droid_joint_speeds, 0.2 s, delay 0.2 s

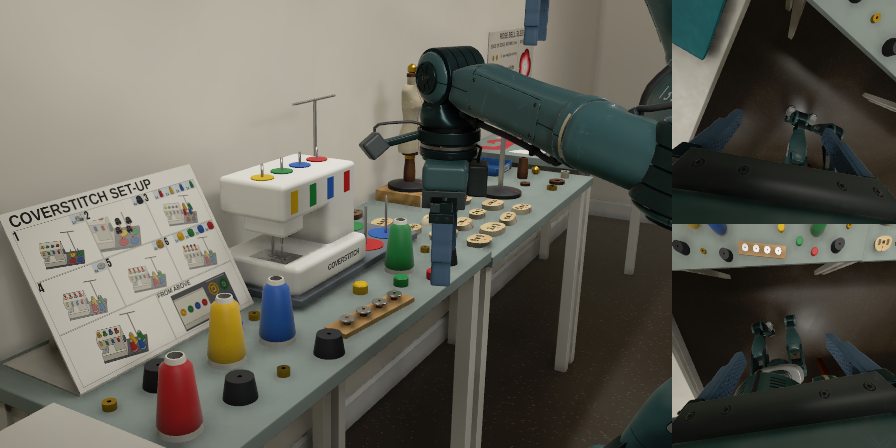R joints 154 32 -111 97 -36 101 -120, 328 -130 521, 0 0 -100, 0 -100 0, 110. L joints 129 79 -114 119 -76 99 -131, 356 356 297, 0 -1 -100, 17 -99 1, 110. Torso joints 376. Base. Camera 170 1195 599, 34 -89 -30, -93 -36 0

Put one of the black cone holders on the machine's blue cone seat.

[-0.13, 0.06, 0.03, 0.03, -0.10, -0.05, -0.05, 0.00, 0.00, 0.00, 0.00, 0.00, 0.00, 0.00, 0.00, 0.00, 0.001, 0.000, 0.000, 0.00]
